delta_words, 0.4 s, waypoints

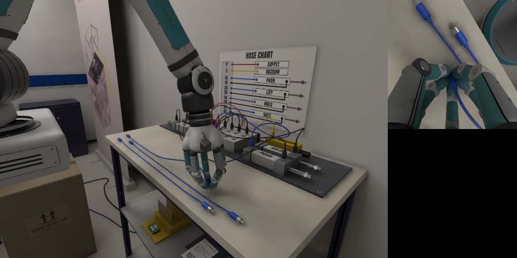R 34 289 462, 12 98 -16, -61 20 77, 12, tips 0 -18 145, 12 -4 146, 7 10 146, -7 9 146, -12 -4 146. Base. Camera 324, 0 30 95, 100 1 0

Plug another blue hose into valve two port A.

R left 2 up 6 away 3 close 12t500511494i481505487m491487490r510486490l519505487 B500500500
